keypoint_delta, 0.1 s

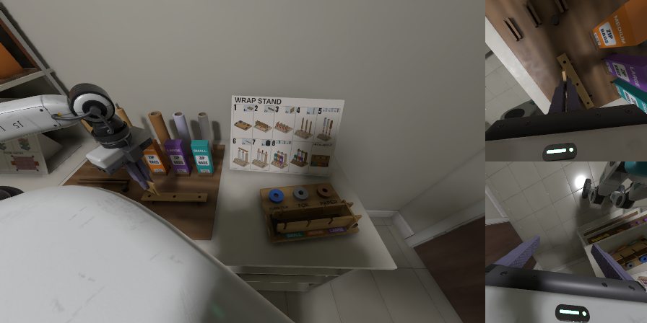R 474 215 -75, 0 100 0, -83 0 56, 128. L -297 402 306, -1 100 0, 39 0 92, 5. Base. Head 34 45. Camera 526, 0 71 71, 100 0 0

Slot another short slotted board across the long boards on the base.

L554496500502500495502500505 B500500500
